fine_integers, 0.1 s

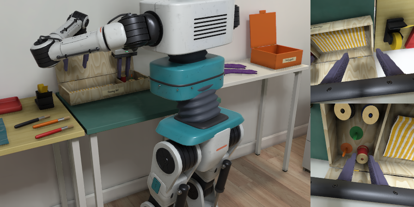R 650 -127 61, 25 -4 -97, 17 99 0, 35. L 584 185 180, 49 -8 -87, 17 98 0, 78. Base. Camera -813 889 580, 71 -60 -36, -65 -76 -2
64960,-12728,6096,2472,28720,-328,3475,58356,18528,18025,2298,26091,-574,7844,0,0,0

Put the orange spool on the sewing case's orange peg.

64959,-12733,7108,2485,28710,-309,3474,58355,18532,18025,2297,26090,-572,7844,-1,-1,0
